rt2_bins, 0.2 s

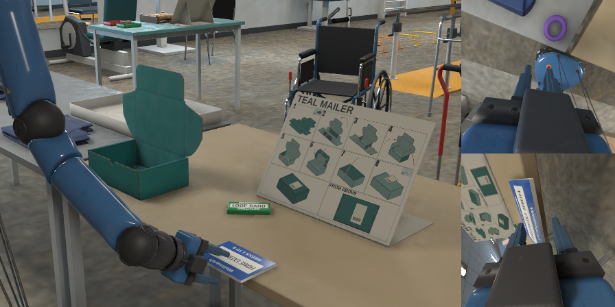R 338 -567 8, 86 0 -50, -50 0 -86, 50. L 338 346 166, 6 3 -100, 18 -98 -2, 26. Base. Camera -432 -1443 639, 64 70 -31, 74 -68 0

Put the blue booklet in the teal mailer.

0 131 128 127 128 128 128 120 128 128 128 128 128 128 184 128 128 128
